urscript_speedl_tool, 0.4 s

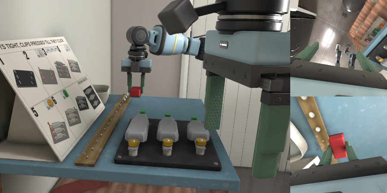R -29 235 992, 0 100 -1, 99 0 -11, 37. L 106 120 277, 0 100 0, -16 0 99, 110. Base. Camera 303, 1 25 97, 100 -3 0

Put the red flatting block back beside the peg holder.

speedl(in_tool([0.023, -0.010, 0.098, -0.01, 0.01, 0.01]), a=5) # right
rq_move(139) # right
speedl(in_tool([0.000, 0.000, 0.000, 0.00, 0.00, 0.00]), a=5) # left
rq_move(0) # left
set_base([0.000, 0.000, 0.000])
